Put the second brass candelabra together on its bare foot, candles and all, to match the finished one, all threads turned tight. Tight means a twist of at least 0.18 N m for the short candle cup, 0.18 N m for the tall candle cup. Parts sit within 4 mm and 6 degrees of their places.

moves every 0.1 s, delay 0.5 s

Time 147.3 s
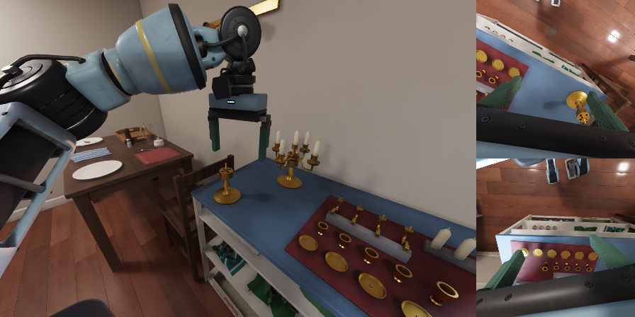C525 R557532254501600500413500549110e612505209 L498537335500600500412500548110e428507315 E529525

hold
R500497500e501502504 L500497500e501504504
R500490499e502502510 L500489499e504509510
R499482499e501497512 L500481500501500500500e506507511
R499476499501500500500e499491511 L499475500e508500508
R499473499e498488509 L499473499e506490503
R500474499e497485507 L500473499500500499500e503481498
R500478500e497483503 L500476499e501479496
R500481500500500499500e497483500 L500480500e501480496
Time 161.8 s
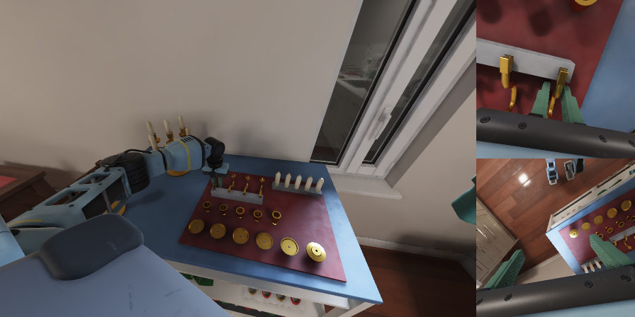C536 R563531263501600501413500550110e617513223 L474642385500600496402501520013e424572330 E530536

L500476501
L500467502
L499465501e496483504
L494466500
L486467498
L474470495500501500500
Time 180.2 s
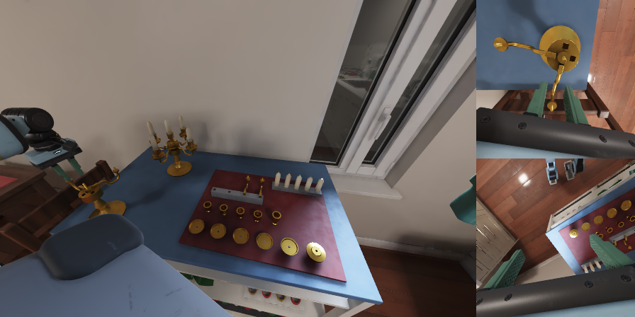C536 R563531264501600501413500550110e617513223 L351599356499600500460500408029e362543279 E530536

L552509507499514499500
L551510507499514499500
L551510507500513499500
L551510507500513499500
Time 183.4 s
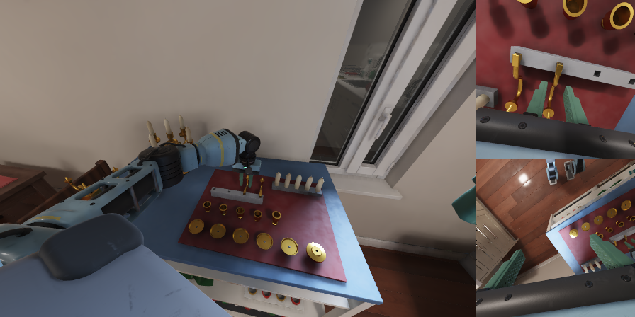C536 R563531263501600501413500550110e617513223 L507632378499600495402500521029e449567332 E530536

L500514499
L500512499
L501507500
hold
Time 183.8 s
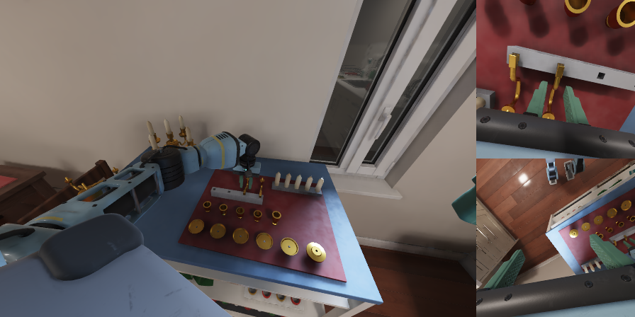C536 R563531263501600501413500550110e617513223 L507636378499600495402500520029e449569332 E530536

hold
L499500500500500500471
hold
hold
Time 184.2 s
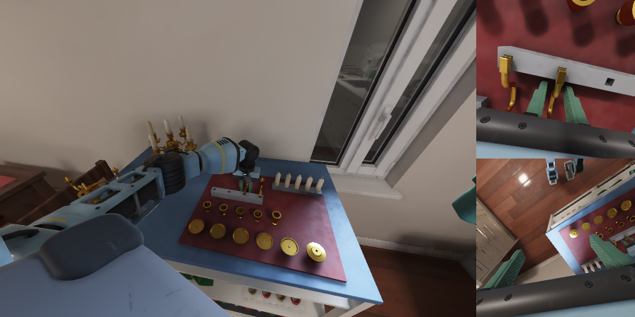C536 R563531263501600501413500550110e617513223 L508642378500600496402501520029e450572331 E530536

hold
hold
hold
hold
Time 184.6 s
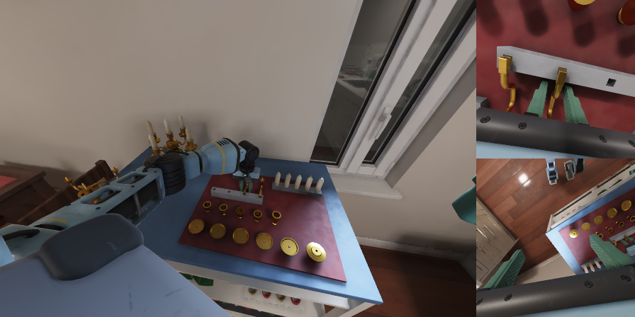C536 R563531263501600501413500550110e617513223 L507642378500600496402501520020e450572331 E530536

hold
L500489500
L500477501
L501467501
L500466501e496482505
L494467501
L489469499500501500500
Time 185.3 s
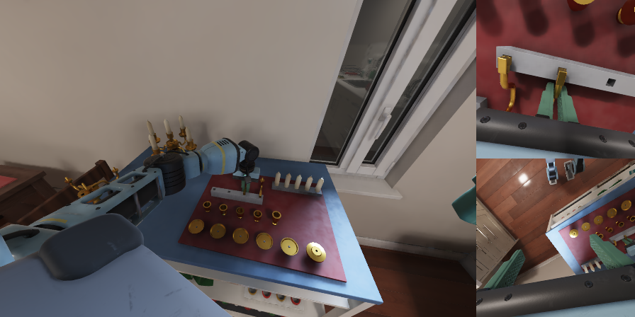C536 R563531263501600501413500550110e617513223 L507642378500600496402500520009e450572330 E530536

L480476496500506500500
L472483494500512500500
L463487492500516500500
L456489489499517500500
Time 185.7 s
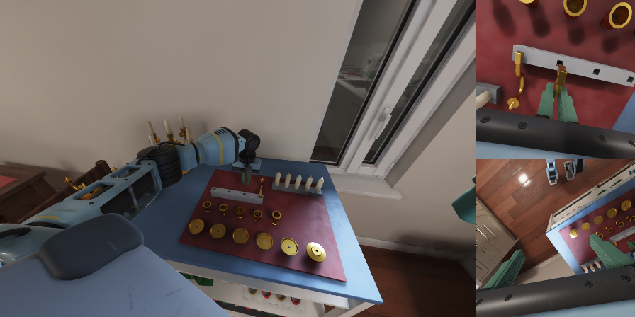C536 R563531263501600501413500550110e617513223 L507628378500600496402501520009e448567332 E530536

L452490488499518499500
L452490489500518499500e450491489
L452490489500518500500
L452490488500518500500
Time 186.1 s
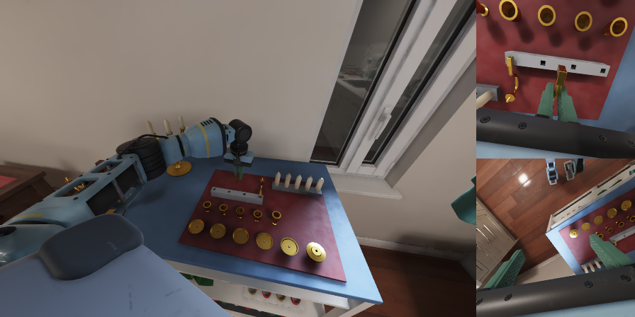C536 R563531263501600501413500550110e617513223 L497619376499600497405500532009e437562333 E530536

L452490488500518500500
L452490489500517499500
L452490489499517499500
L452490488500518500500
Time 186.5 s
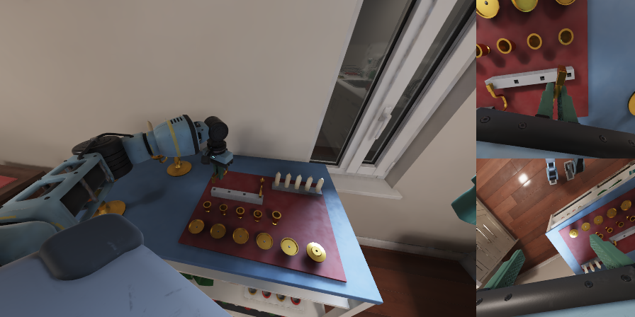C536 R563531263501600501413500550110e617513223 L477614371500600497418501557009e416560330 E530536

L452490488500518500500
L452490489500517500500
L452490489500517500500
L452490489500518500500
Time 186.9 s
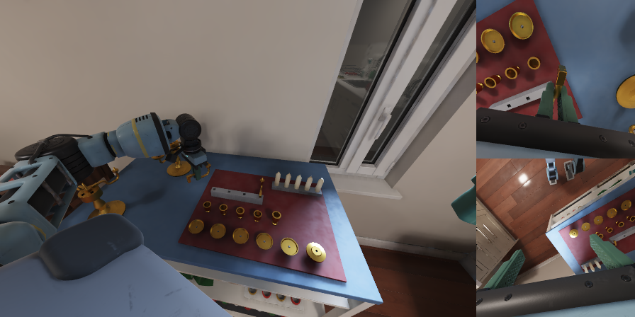C536 R563531263501600501413500550110e617513223 L455610366500600498436501577009e396556322 E530536

L453490489500518500500
L452490488500518500500
L452490488500518500500
L452490489500518500500e482493468
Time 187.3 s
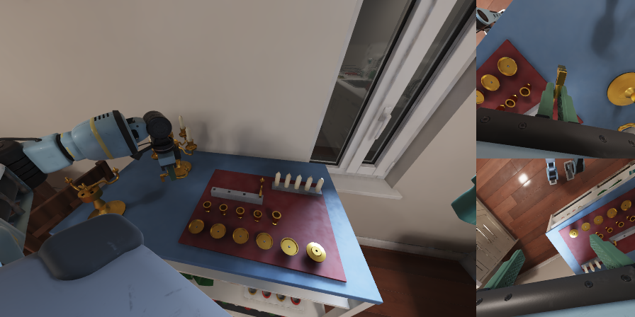C536 R563531263501600501413500550110e617513223 L434606361500600499459501591009e381552310 E530536

L453490489500517500500
L453490489500517500500
L452490489500518500500
L454490489500518500500
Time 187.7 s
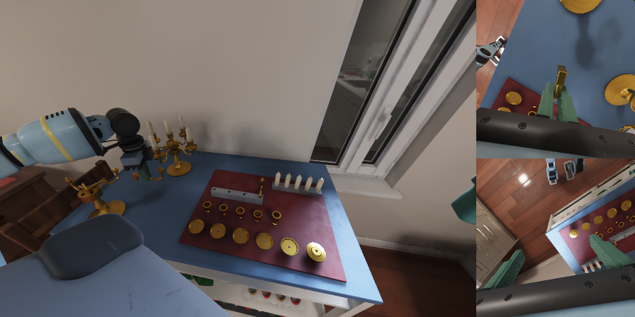C536 R563531263501600501413500550110e617513223 L413601356499600499485501599009e369547295 E530536

L460494490501517500500
L468500492501515500500
L476508495500510500500
L483515497e498503493
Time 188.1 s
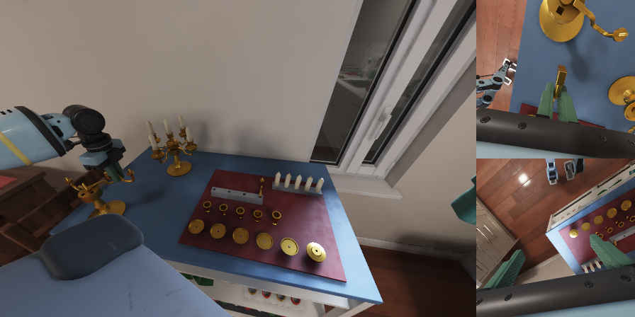C536 R563531263501600501413500550110e617513223 L392597351499600500512500599009e362544281 E530536

L491522498500501500500e499504497
L497525499e500503500
L500524499
L501519500
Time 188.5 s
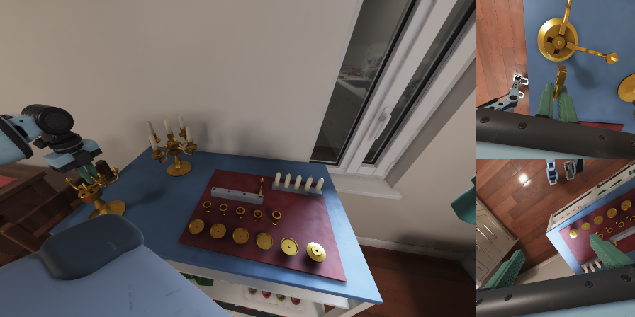C536 R563531263501600501413500550110e617513223 L376596347500600501535499594009e359542271 E530536

L500511500
hold
L500500500
hold
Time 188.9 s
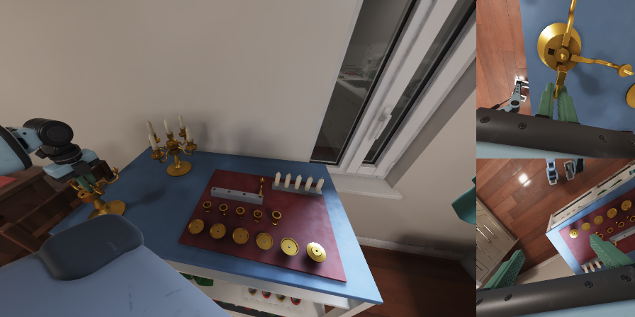C536 R563531263501600501413500550110e617513223 L372605346500600501537500593009e359542270 E530536

hold
L502501499
L503502499500501499500
L502504499
L500504499
L500504500
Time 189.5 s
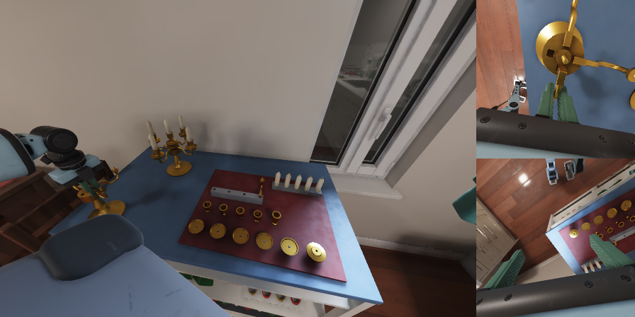C536 R563531263501600501413500550110e616513223 L372609346500600501537499593009e359543270 E530536

L500505500
L500505500
L501505500
L501505500
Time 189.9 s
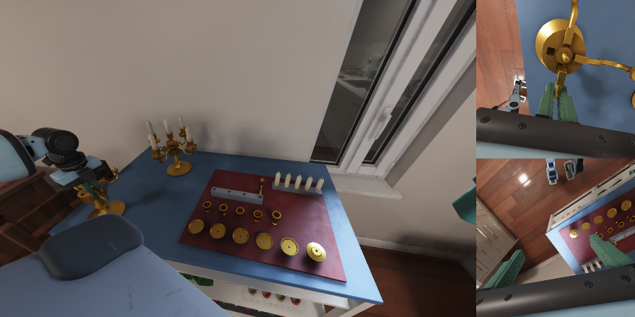C536 R563531263501600501413500550110e616513223 L373611345500600501537499593009e359543270 E530536

L501505500
L501504500
L501504500
L501505500
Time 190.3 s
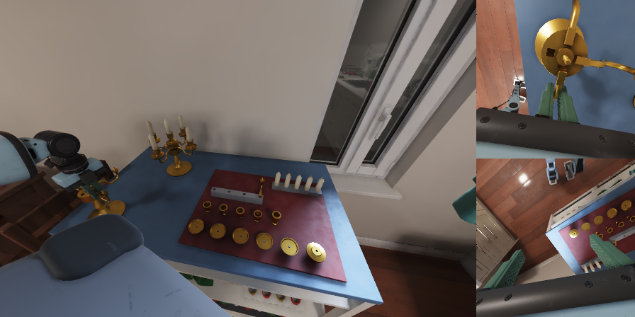C536 R563531263501600501413500550110e617513223 L373613345500600501537499593009e359543270 E530536

L501505500
hold
hold
L500500500
